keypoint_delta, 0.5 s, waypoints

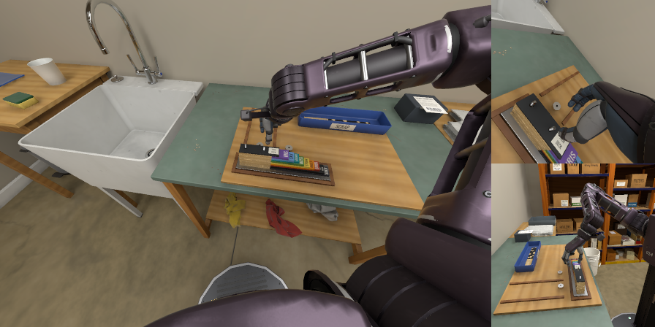R 59 319 357, 1 100 -2, -8 2 100, 37, tips 12 15 104, 20 64 105, 5 65 106, -8 34 51, -18 33 47. Base. Camera 1305, 0 78 62, 100 0 0

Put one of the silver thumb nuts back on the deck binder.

R551507525532501511466500495t500500500i500501500m500500500r500500504l500500503 B500500500
